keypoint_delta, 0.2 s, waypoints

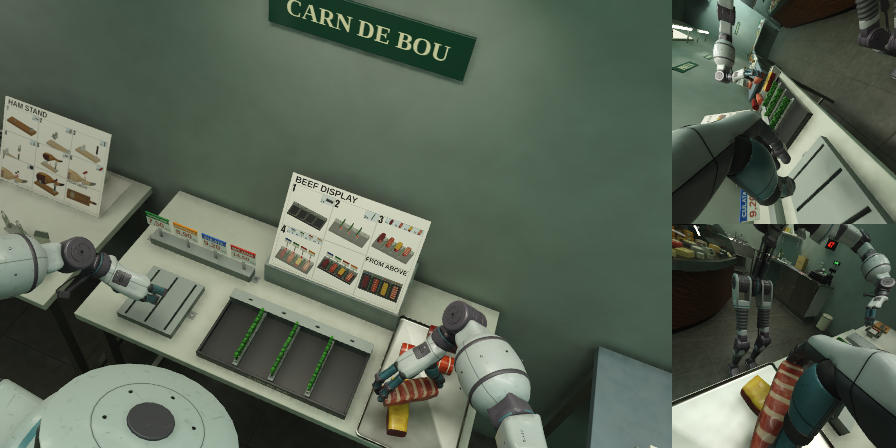R 338 1372 652, 2 98 -18, -97 -2 -22, 119, tips 21 -26 145, 30 137 149, 6 137 150. L -382 1348 895, 19 87 46, -93 0 37, 23, tips 21 -36 153, 30 -79 154, 6 -79 155. Base. Camera 1492, 8 75 66, 99 -11 0

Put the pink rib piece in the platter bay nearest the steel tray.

R489498505496500477489500525t499504501i499490503m500494500 L500500500496499501504499498t500500500 B500500500
